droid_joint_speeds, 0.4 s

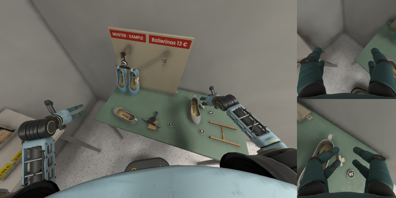R joints -18 52 5 105 27 -50 100, 486 -479 111, 62 -22 -75, 4 -95 31, 31, tips 19 -24 130, 19 23 130, -19 23 131, -19 -23 131. L joints -20 16 20 136 13 -76 104, 431 390 201, 67 22 -71, 31 -95 0, 112, tips 19 66 131, 19 -66 131, -19 -66 131, -19 66 131. Torso joints 666. Base. Camera 124 -9 687, 58 -7 -81, -12 -99 0

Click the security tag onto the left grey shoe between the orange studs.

[0.04, 0.28, -0.22, -0.59, 1.66, 0.69, -1.24, 0.73, 0.000, -0.002, 0.003, 0.000, 0.006, 0.003, 0.000, 0.008, 0.003, 0.000, -0.009, 0.003, 0.00, 0.00, 0.00, 0.00, 0.00, 0.00, 0.00, 0.00, 0.000, 0.000, 0.000, 0.000, 0.000, 0.000, 0.000, 0.000, 0.000, 0.000, 0.000, 0.000, 0.001, 0.000, 0.000, 0.000]
